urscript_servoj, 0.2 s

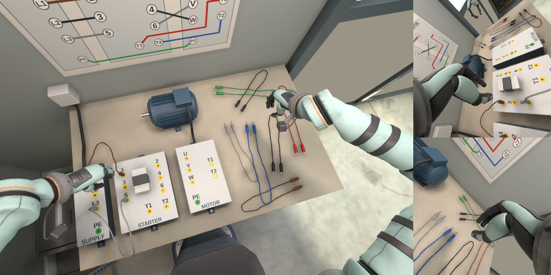R joints 107 86 -90 106 -118 70 -150, 555 -297 226, 0 0 -100, 100 0 0, 19, tips 13 24 104, 18 55 105, 3 55 105. L joints 84 88 -60 115 131 -69 7, 464 223 227, 0 0 -100, -54 84 0, 10, tips 13 -23 104, 13 -55 105, 5 -37 63. Torso joints 231. Base. Camera 336 13 781, 31 -14 -94, -26 -96 6
servoj([1.8652, 1.4941, -1.5703, 1.8561, -2.0615, 1.2183, -2.6109]) # right
rq_move(195) # right
set_thumb([0.013, 0.024, 0.104]) # right
set_index([0.018, 0.055, 0.105]) # right
set_middle([0.003, 0.055, 0.105]) # right
servoj([1.4675, 1.5433, -1.0522, 1.9999, 2.2825, -1.1960, 0.1277]) # left
rq_move(224) # left
set_thumb([0.013, -0.023, 0.104]) # left
set_index([0.013, -0.055, 0.105]) # left
set_middle([0.005, -0.037, 0.063]) # left
set_torso([0.231])
set_base([0.000, 0.000, 0.0000])

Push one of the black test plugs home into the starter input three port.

servoj([1.8555, 1.5071, -1.5697, 1.8520, -2.0491, 1.2024, -2.6223]) # right
rq_move(193) # right
set_thumb([0.013, 0.023, 0.105]) # right
set_index([0.018, 0.055, 0.106]) # right
set_middle([0.004, 0.056, 0.105]) # right
servoj([1.4821, 1.5283, -1.0563, 2.0043, 2.2686, -1.2036, 0.1562]) # left
set_base([0.000, -0.020, 0.0001])
